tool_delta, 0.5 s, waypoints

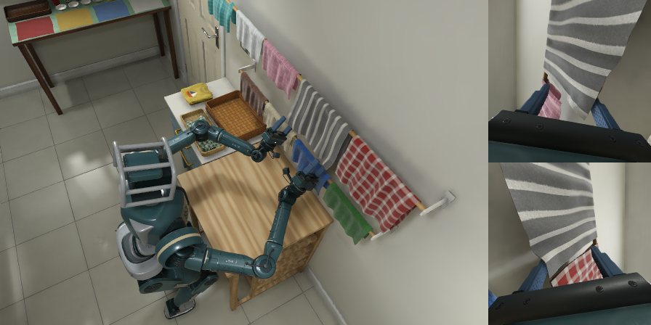R 340 1055 765, 57 -76 32, -67 -65 -35, 79. L 226 1050 984, 56 -77 30, 67 64 37, 75. Base. Camera 1510, 3 81 59, 100 -3 0

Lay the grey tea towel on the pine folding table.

R500503493500500500479 L500496493500500500486 B500500500
